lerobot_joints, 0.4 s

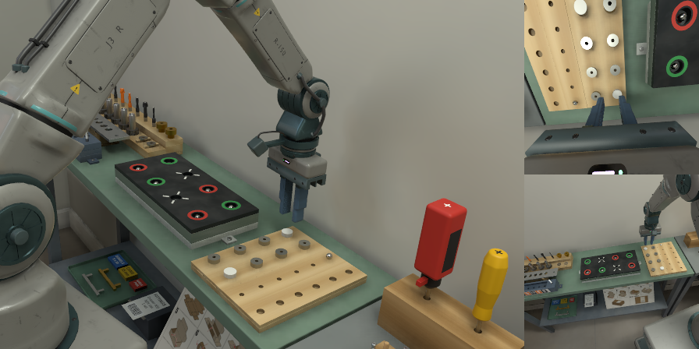R joints -4 39 -10 99 10 43 2, 588 -31 77, 0 1 -100, 23 97 0, 26. Torso joints 531. Base. Camera -146 -526 552, 72 56 -42, 63 -77 6
{"j1.pos": -3.7, "j2.pos": 38.9, "j3.pos": -9.9, "j4.pos": 99.4, "j5.pos": 9.6, "j6.pos": 42.6, "j7.pos": 2.3, "grip.pos": 24, "t1.pos": 530.6, "forward.pos": 0.0, "left.pos": 0.0, "turn_left.pos": 0.0}

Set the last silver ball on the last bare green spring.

{"j1.pos": 5.0, "j2.pos": 40.8, "j3.pos": -9.6, "j4.pos": 97.1, "j5.pos": 9.4, "j6.pos": 43.1, "j7.pos": -5.8, "grip.pos": 24, "t1.pos": 530.6, "forward.pos": 0.0, "left.pos": 0.0, "turn_left.pos": 0.0}
